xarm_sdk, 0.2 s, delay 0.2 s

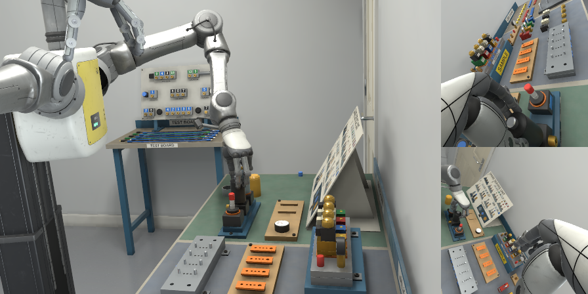R 264 -422 522, 0 0 -100, 94 34 0, 104, tips 9 -10 133, 25 112 135, 7 113 135, -11 113 131. L 503 -16 122, 0 0 -100, -35 94 0, 35, tips 14 -24 134, 25 -75 135, 7 -75 135, -11 -47 60. Base. Camera 464 -1282 535, 0 97 -24, 100 -2 -8
right.set_servo_cartesian([264.3, -421.8, 521.9, -179.9, -0.1, 110.0])
right.set_gripper_position(850)
right.move_thumb(8.8, -10.0, 133.1)
right.move_index(24.9, 112.3, 134.9)
right.move_middle(6.5, 112.7, 135.3)
right.move_ring(-11.4, 113.1, 131.3)
left.set_servo_cartesian([502.9, -15.9, 121.9, -179.9, 0.1, -159.4])
left.set_gripper_position(291)
left.move_thumb(14.1, -23.5, 134.1)
left.move_index(25.3, -75.3, 135.4)
left.move_middle(6.6, -75.2, 135.1)
left.move_ring(-10.7, -46.8, 60.2)
base.move(0.0, 0.0, 0.0)

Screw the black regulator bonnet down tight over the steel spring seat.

right.set_servo_cartesian([264.3, -422.5, 521.8, -179.9, -0.1, 110.0])
right.move_thumb(8.8, -9.9, 133.1)
right.move_index(24.9, 112.2, 134.9)
right.move_ring(-11.4, 113.1, 131.4)
left.set_servo_cartesian([502.5, -16.9, 121.1, -179.7, -0.5, -210.4])
left.set_gripper_position(168)
left.move_thumb(15.3, -34.3, 131.7)
left.move_index(24.9, -69.5, 134.2)
left.move_middle(6.6, -71.1, 133.7)
left.move_ring(-10.7, -46.9, 60.2)
base.move(0.0, 0.1, 0.0)
